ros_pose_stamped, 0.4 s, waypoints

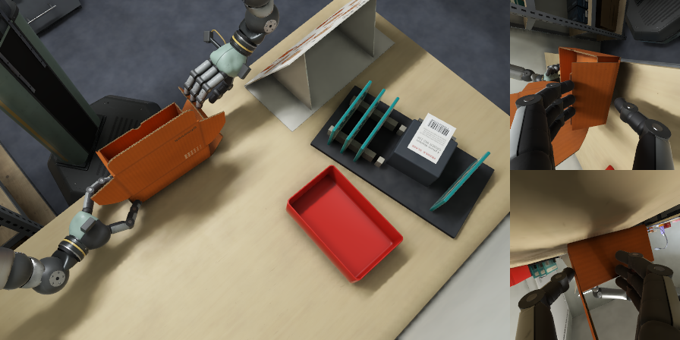R 358 -347 874, 30 91 -29, -91 37 21, 62, tips 0 -41 145, 23 39 147, 0 38 146, -23 39 147. L 507 -81 938, -49 -61 -62, 39 48 -78, 59, tips 0 39 144, 23 -39 147, 0 -38 147, -23 -38 147. Base. Camera 734 -577 1838, -7 34 -94, 98 19 -1
right_pose: {position: {x: 0.3581, y: -0.3474, z: 0.8745}, orientation: {x: -0.396, y: 0.699, z: 0.400, w: 0.442}}
right_gripper: {position: 0.0617}
right_thumb: {thumb_x: 0.0000, thumb_y: -0.0409, thumb_z: 0.1448}
right_index: {index_x: 0.0230, index_y: 0.0387, index_z: 0.1470}
right_middle: {middle_x: 0.0000, middle_y: 0.0385, middle_z: 0.1464}
right_ring: {ring_x: -0.0230, ring_y: 0.0395, ring_z: 0.1468}
left_pose: {position: {x: 0.5074, y: -0.0808, z: 0.9380}, orientation: {x: -0.300, y: -0.849, z: 0.409, w: 0.147}}
left_gripper: {position: 0.0588}
left_thumb: {thumb_x: 0.0000, thumb_y: 0.0387, thumb_z: 0.1444}
left_index: {index_x: 0.0230, index_y: -0.0392, index_z: 0.1465}
left_middle: {middle_x: 0.0000, middle_y: -0.0378, middle_z: 0.1466}
left_ring: {ring_x: -0.0230, ring_y: -0.0377, ring_z: 0.1465}
base: {forward: 0.0000, left: 0.0000, turn_left: 0.000}

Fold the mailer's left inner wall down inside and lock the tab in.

right_pose: {position: {x: 0.3562, y: -0.3464, z: 0.8708}, orientation: {x: -0.381, y: 0.691, z: 0.412, w: 0.455}}
right_gripper: {position: 0.0619}
right_thumb: {thumb_x: 0.0000, thumb_y: -0.0406, thumb_z: 0.1448}
right_index: {index_x: 0.0230, index_y: 0.0390, index_z: 0.1470}
right_middle: {middle_x: 0.0000, middle_y: 0.0380, middle_z: 0.1464}
right_ring: {ring_x: -0.0230, ring_y: 0.0395, ring_z: 0.1469}
left_pose: {position: {x: 0.5076, y: -0.0808, z: 0.9369}, orientation: {x: -0.300, y: -0.850, z: 0.408, w: 0.145}}
left_thumb: {thumb_x: 0.0000, thumb_y: 0.0390, thumb_z: 0.1444}
left_index: {index_x: 0.0230, index_y: -0.0371, index_z: 0.1465}
left_middle: {middle_x: 0.0000, middle_y: -0.0373, middle_z: 0.1466}
left_ring: {ring_x: -0.0230, ring_y: -0.0376, ring_z: 0.1465}
base: {forward: -0.0001, left: -0.0002, turn_left: 0.000}
